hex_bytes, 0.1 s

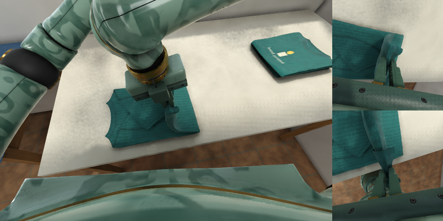R 4 293 180, 24 97 4, 95 -24 18, 8. L -31 292 369, 24 97 6, 95 -25 18, 8. Base. Camera 1310, 0 89 47, 100 0 0

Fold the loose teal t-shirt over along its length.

80176D8558077F27FDF3880476E85680E7F77FDF3B800800800
